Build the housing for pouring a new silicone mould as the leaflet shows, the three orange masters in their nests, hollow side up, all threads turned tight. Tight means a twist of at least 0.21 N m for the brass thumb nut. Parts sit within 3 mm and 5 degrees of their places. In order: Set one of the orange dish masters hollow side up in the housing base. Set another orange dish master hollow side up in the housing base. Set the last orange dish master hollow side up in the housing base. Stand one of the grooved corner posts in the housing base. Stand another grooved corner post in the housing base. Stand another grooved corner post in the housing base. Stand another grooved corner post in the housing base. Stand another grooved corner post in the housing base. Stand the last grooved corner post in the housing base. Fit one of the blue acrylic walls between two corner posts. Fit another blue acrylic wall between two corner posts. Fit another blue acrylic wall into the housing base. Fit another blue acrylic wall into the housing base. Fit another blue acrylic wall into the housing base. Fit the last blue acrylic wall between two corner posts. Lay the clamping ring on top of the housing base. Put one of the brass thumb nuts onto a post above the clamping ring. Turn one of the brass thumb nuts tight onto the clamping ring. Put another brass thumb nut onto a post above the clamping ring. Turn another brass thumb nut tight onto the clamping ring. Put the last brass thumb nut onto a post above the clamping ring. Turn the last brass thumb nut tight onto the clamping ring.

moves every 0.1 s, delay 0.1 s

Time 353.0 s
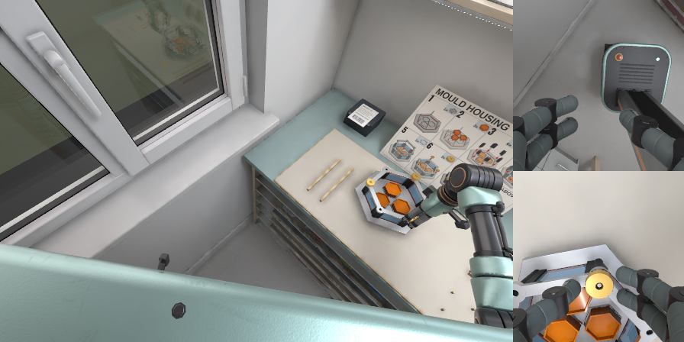C559 R621680316500600500426500433033t500475646i512524647m488525647e599617239 L441680262500600500599500484038t500528646i512473647m488473647e428601186

R499501500501466500500
hold
hold
hold
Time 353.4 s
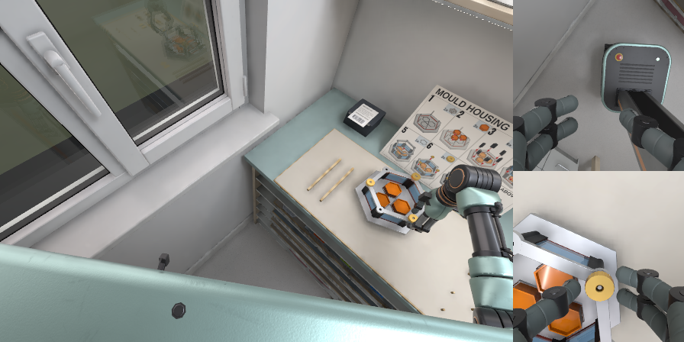C559 R620681316499600500458500409033t500475646i512524647m488525647e599617239 L441680262500600500599500484038t500528646i512473647m488473647e428601186

R499500499t500505500i500494500m500495500
R499500499500501500500
R499500499500503500500t500505500i500494500m500495500
R500499500500505500500t500505500i500494500m500495500
R500499500500511500500t500500499i500494500m500495500
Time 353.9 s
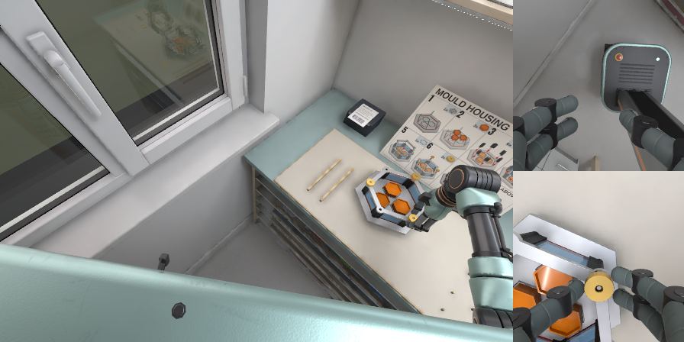C559 R620681316499600500455500410023t500479646i512519647m488520647e599617239 L441680262500600500599500484038t500528646i512473647m488473647e428601186

R500499499500517500500t500499500i500497500m500495500
R499499499500527500500t500503499i500497499m500498499
R499499500500537500500t500508498i500495498m500495498
R500499500500547500500t500512497i500493497m500493497
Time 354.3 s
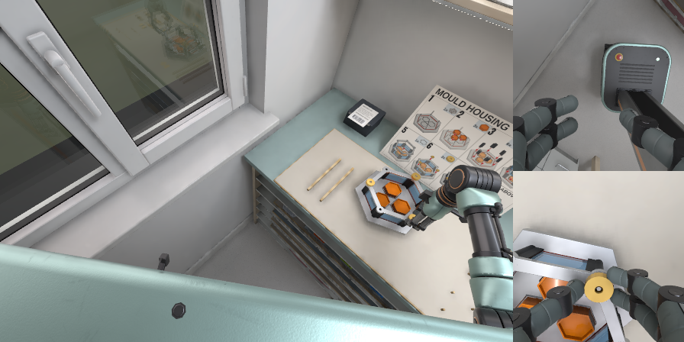C559 R620681316499600501430500428020t500479645i512516647m488518647e599617239 L441680262500600500599500484038t500528646i512473647m488473647e428601186

R500499499499554500500t500508497i500494497m500495498
R500499499499556500500t500508497m500494498
R499499499500557500500t500507498
R499499499500558500500i500493498
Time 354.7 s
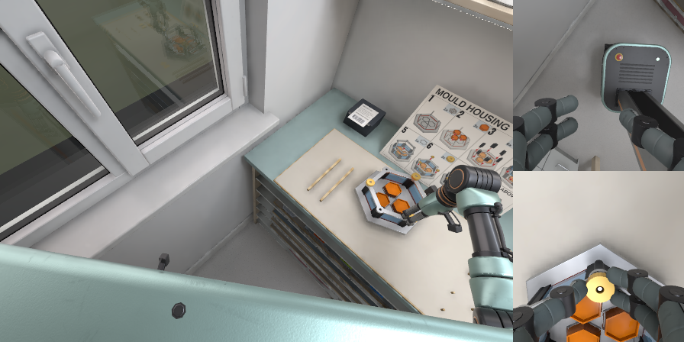C559 R621681315499600500400499497018t500482645i512516646m488518646e599617239 L441680262500600500599500484038t500528646i512473647m488473647e428601186

R499499499500558500500
R499499499500558500500
R499499499500557500500
R499499499500558500500
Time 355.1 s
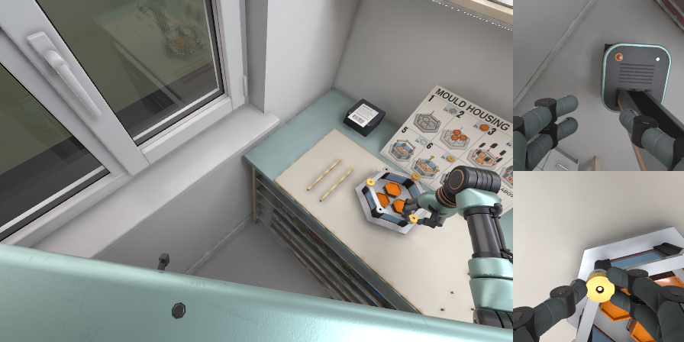C559 R620681315500600501430499572018t500482645i512516647m488517646e599617239 L441680262500600500599500484038t500528646i512473647m488473647e428601186

R499499499500558500500
R499499499500557500500
R499499499500557501500
R499499499500557501500
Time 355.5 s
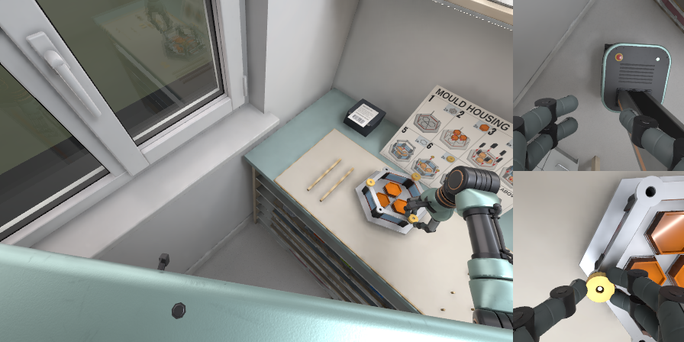C559 R620681315500600501507499600018t500482645i512516647m488517646e599617238 L441680262500600500599500484038t500528646i512473647m488473647e428601186

R499499499500557500500
R499499499499557500500
R499499499500557500500
R499499499500557500500t500508497
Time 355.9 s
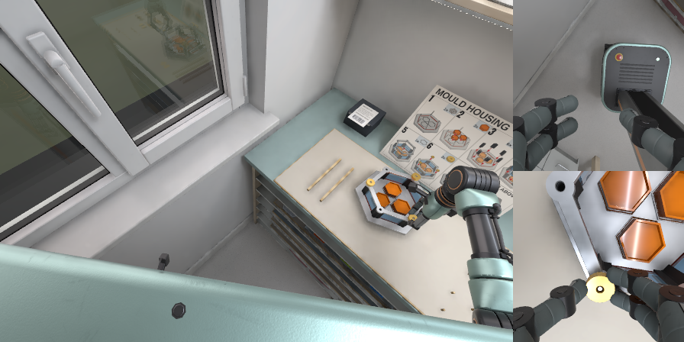C559 R620681315500600500578500562018t500482645i512516647m488517646e598617239 L441680262500600500599500484038t500528646i512473647m488473647e428601186

R499499499500558500500t500509497i500492497m500493498
R499499499500558501500t500510496i500491496m500492497
R499499499500557500500
R499499499500557500500i500491497
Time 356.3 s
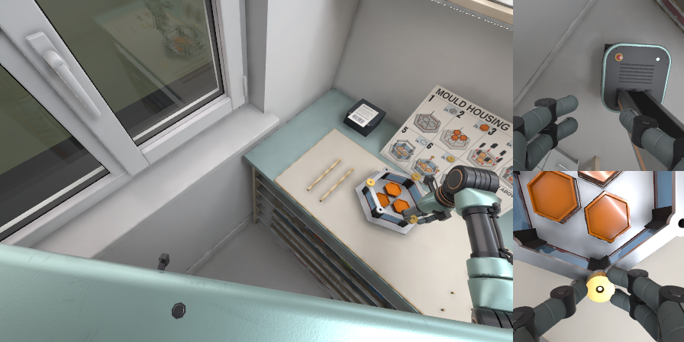C559 R620681315499600501599501484017t500482645i512515646m488517646e598617239 L441680262500600500599500484038t500528646i512473647m488473647e428601186

R499499499500558500500
R499499499500558501500
R499498499500557501500
R499498499500557500500
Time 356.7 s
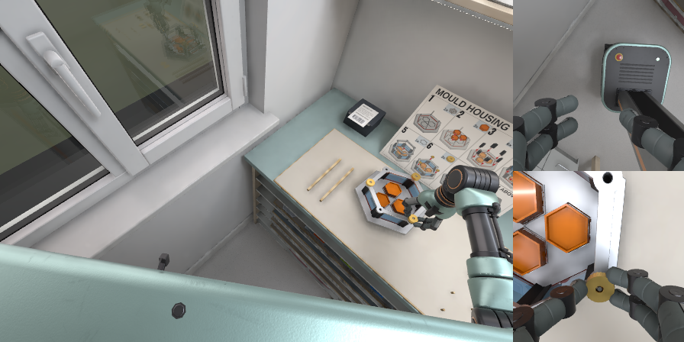C559 R620681316499600501553501415017t500482645i512515646m488517646e598617239 L441680262500600500599500484038t500528646i512473647m488473647e428601186

R499499499499553500500
R499499499500533500500
R499498499500513500500
hold
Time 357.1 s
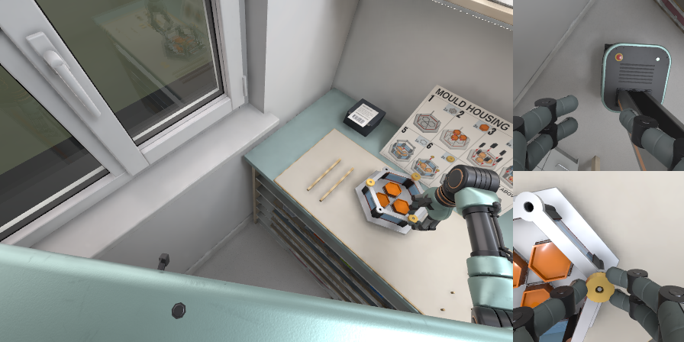C559 R620681316500600500496500400017t500482645i512515646m488517646e598617239 L441680262500600500599500484038t500528646i512473647m488473647e428601186

hold
R499497499500499500500t500508497i500494498m500495499
R499496499500497500500t500503499i500498499m500498499
R499496499500492500500t500499500i500501500m500501500
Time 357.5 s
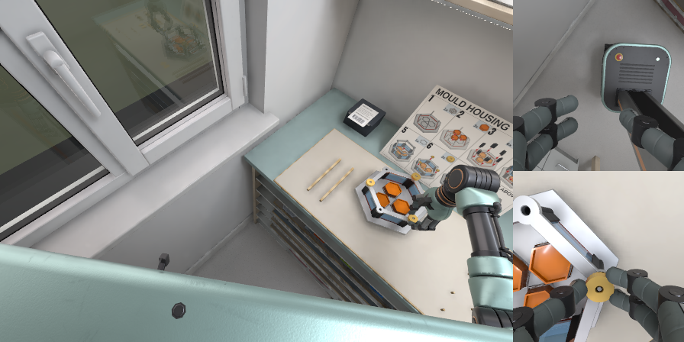C559 R620681316499600500497500400018t500481645i512515647m488517646e598617239 L441680262500600500599500484038t500528646i512473647m488473647e428601186

R498495500500485500500t500498500i500502500m500502500
R498495499501469500500t500497500i500503500m500503500
R498496499501454499500t500496500i500504500m500504500
R499498499500446499500t500495500i500507500m500505500
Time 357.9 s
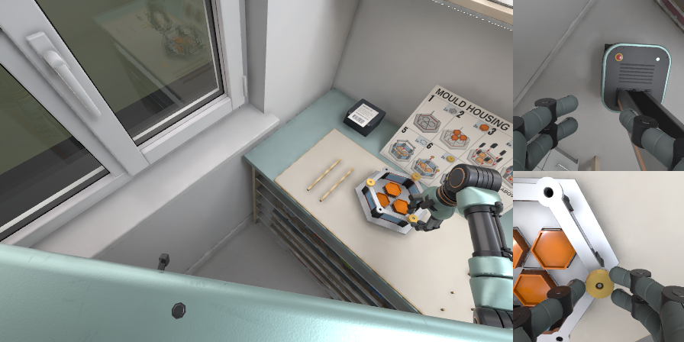C559 R620680316500600501538501407025t500478646i512519647m488520646e599617239 L441680262500600500599500484038t500528646i512473647m488473647e428601186

R499499499500443500500t500497500i500506500
R499499499500444500500
R499499499500444500500
R499499499500443500500
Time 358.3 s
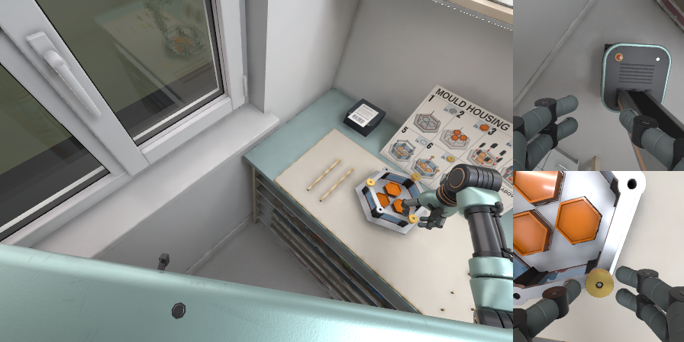C559 R620680315500600500594500465032t500475646i512524647m488524646e599617239 L441680262500600500599500484038t500528646i512473647m488473647e428601186

R499499499501443500500
R499499498501443500500
R500499498500444500500
R500499499500443499500
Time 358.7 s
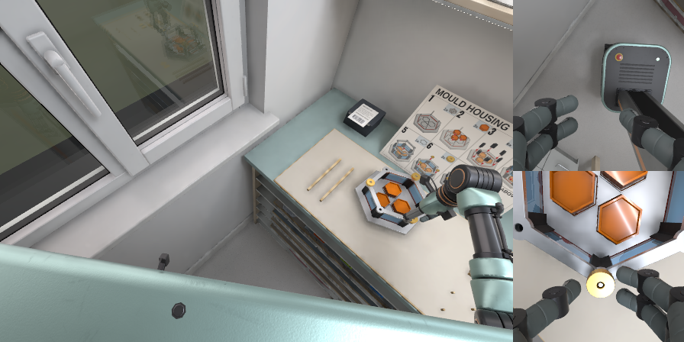C559 R620680315499600500589500545032t500475646i512525647m488524647e599617239 L441680262500600500599500484038t500528646i512473647m488473647e428601186

R500499499500443499500
R499499499500442500500
R500499499500443500500
R500499500501444500500
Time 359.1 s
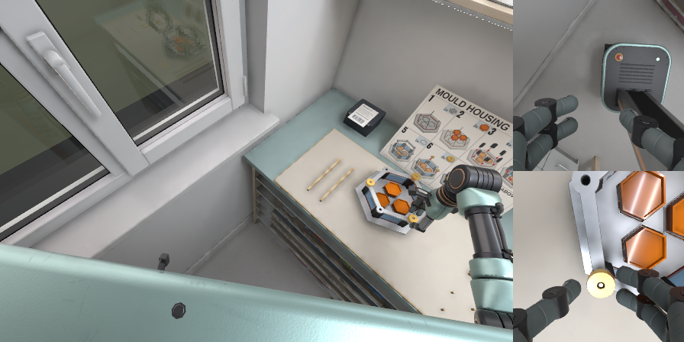C559 R620680315500600500527500596032t500475646i512525647m488524647e599617238 L441680262500600500599500484038t500528646i512473647m488473647e428601186

R500499499500444500500
R500499499500444500500
R500499500500444500500
R500499500500443500500
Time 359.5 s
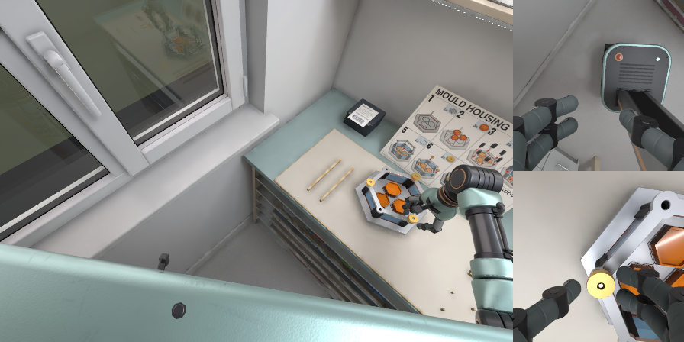C559 R621680315499600500448500586032t500475646i512525647m488524647e599616239 L441680262500600500599500484038t500528646i512473647m488473647e428601186

R499499500500442500500
R499499500501443500500
R500499500501444500500
R500499500500443499500
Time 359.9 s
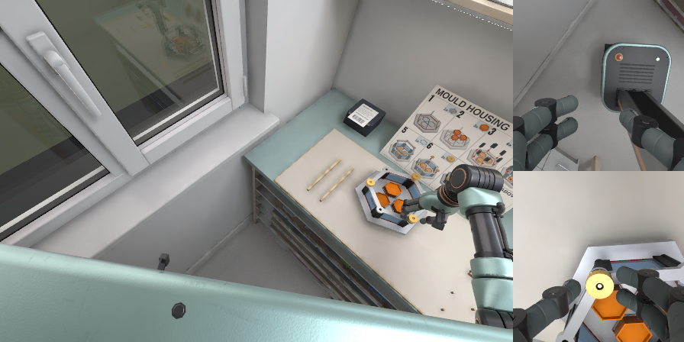C559 R621680315499600500402499519032t500475646i512525647m488524647e600616239 L441680262500600500599500484038t500528646i512473647m488473647e428601186

R499499500500444499500
R498500500500442500500
R499501500500443500500
R499502501501442500500
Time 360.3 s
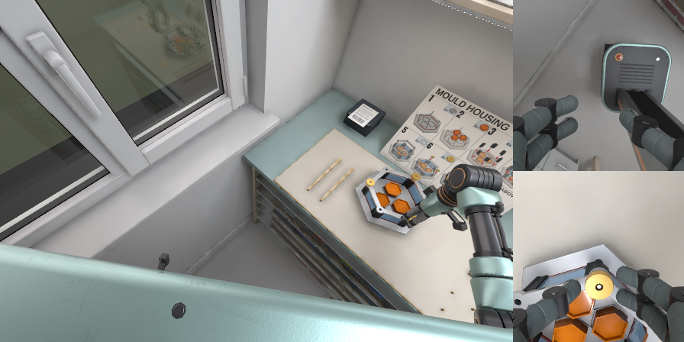C559 R620680315499600500419499441032t500475646i512525647m488524647e599617239 L441680262500600500599500484038t500528646i512473647m488473647e428601186

R499502500501447500500
R499501499500466500500
R499500499500487499500
hold
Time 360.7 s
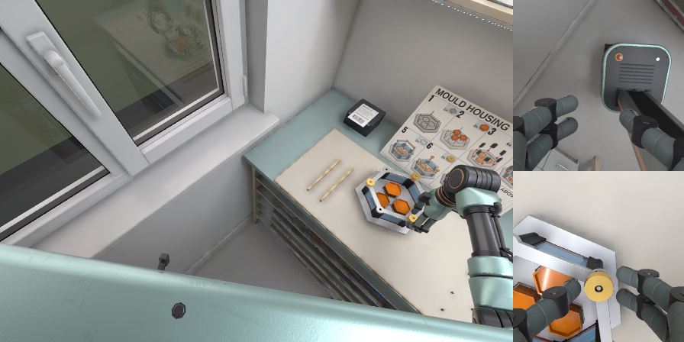C559 R620681316500600500458500409032t500475646i512525647m488524647e598617239 L441680262500600500599500484038t500528646i512473647m488473647e428601186

hold
R500498500500501500500t500504500i500495500m500496500
Rt500505500i500494500m500495500
R500499500500503500500t500505500
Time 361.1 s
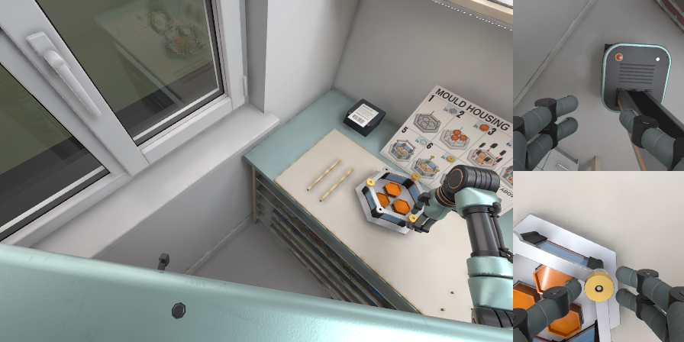C559 R621681316500600500458500409029t500476646i512523647m488523647e598617239 L441680262500600500599500484038t500528646i512473647m488473647e428601186

R499499499500505500500t500505500i500494500m500495500
R499499499500511500500t500505500i500494500m500495500
R499499499500518500500t500500499i500494500m500495500
R500499499500528500500t500503499i500498499m500499499
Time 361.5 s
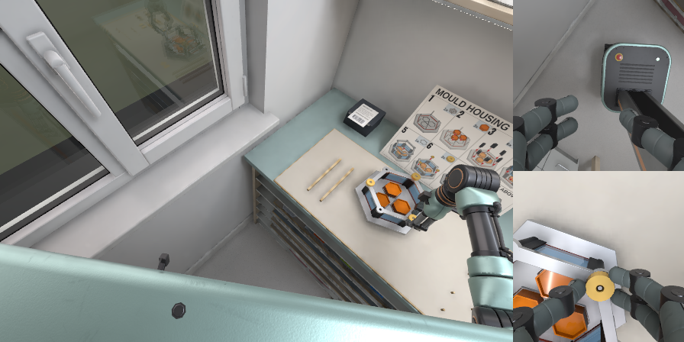C559 R620681316500600500444500417020t500480646i512517647m488518647e599617240 L441680262500600500599500484038t500528646i512473647m488473647e428601186

R500499499500536500500t500507497i500496498m500496498
R500499500500546500500t500512496i500495497m500493497
R499499499500553500500t500512496i500494498m500491497
R499499499500557500500i500494498m500490497
